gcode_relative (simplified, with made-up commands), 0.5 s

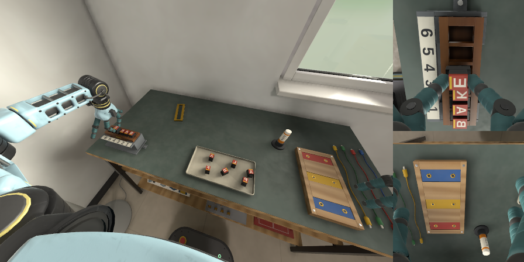R 325 -375 1053, 0 0 -100, 0 100 0, 112, tips 19 -66 131, 19 66 131, -19 66 131, -19 -66 131. L 434 554 900, 1 21 -98, 100 -1 0, 112, tips 19 92 115, 19 -92 115, -19 -17 135, -19 16 135. Base. Head 17 48. Camera 127 24 1362, 64 20 -74, 30 -95 0

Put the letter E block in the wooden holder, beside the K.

T2 G91 G1 X3.2 Y-1.3 Z-6.6
